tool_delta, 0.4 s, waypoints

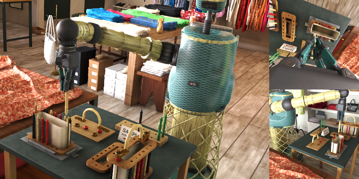R -225 509 1289, 2 100 1, -84 1 54, 6. Base. Camera 801, 4 36 93, 99 -10 0

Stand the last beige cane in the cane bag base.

R556520517499502500494 B500500500
